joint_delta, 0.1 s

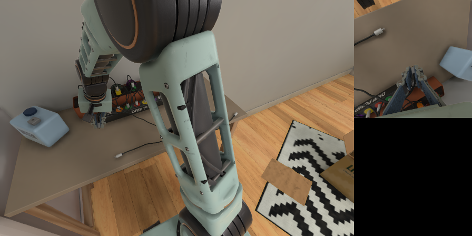R joints -15 17 4 111 11 32 18, 525 199 871, 29 22 -93, 10 96 26, 11. Torso joints 210. Base. Camera -7 100 1348, 63 -30 -71, -43 -90 0

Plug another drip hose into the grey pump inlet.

R480499486514439446482489 B500500500
